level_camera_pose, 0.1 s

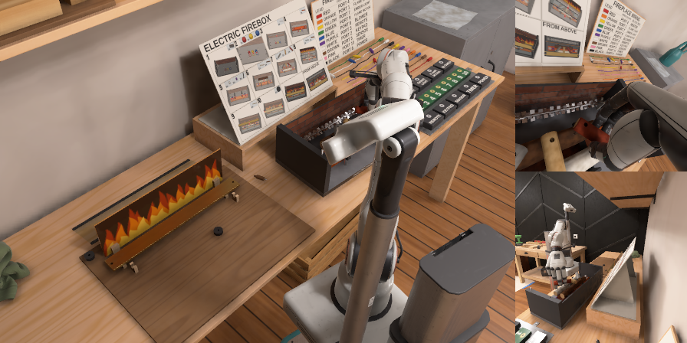R 401 1043 1447, -2 100 -2, 14 2 99, 22, tips 21 45 176, 33 88 178, 9 88 177, -15 61 79, -31 59 73. Base. Camera 1199, 0 68 73, 100 0 0
R600761612498600498514502599022t500500500i500500500m500500500r500500500l500500500 B500500500

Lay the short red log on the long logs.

R600762612498600497514503599007t502533488i498483494m499483493l501500501
